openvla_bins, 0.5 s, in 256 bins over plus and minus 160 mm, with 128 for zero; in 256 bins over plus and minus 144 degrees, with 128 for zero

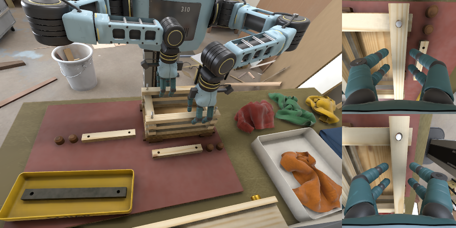R -25 -99 645, -12 64 76, -21 -76 61, 39, tips 18 -28 131, 19 28 131, -19 27 131, -19 -28 131. L 92 2 579, -12 64 75, 20 76 -62, 39, tips 19 27 131, 19 -28 131, -19 -28 131, -19 28 131. Base. Camera 551, 12 -64 -76

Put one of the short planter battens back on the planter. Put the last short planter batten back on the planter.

124 108 92 128 128 128 90 128 128 128 128 128 128 128 128 128 128 128 128 120 123 86 128 128 128 90 128 128 128 128 128 128 128 128 128 128 128 128 128 128 128
